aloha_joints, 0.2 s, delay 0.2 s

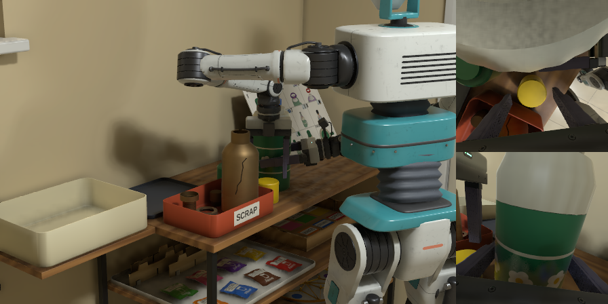R joints 43 19 -87 87 -63 -10 -70, 470 174 93, 44 88 -18, 89 -45 0, 123. L joints 87 57 -108 126 77 -75 46, 346 222 83, 0 0 -100, -42 -91 0, 86. Torso joints 397. Base. Camera -1477 1136 725, 88 -38 -27, -40 -92 0
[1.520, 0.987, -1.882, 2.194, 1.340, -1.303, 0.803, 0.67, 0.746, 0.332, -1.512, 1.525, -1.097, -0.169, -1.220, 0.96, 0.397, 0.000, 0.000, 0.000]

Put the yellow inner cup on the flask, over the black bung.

[1.475, 0.967, -1.901, 2.170, 1.283, -1.275, 0.818, 0.67, 0.751, 0.333, -1.517, 1.528, -1.090, -0.171, -1.220, 0.88, 0.398, 0.000, 0.000, 0.000]
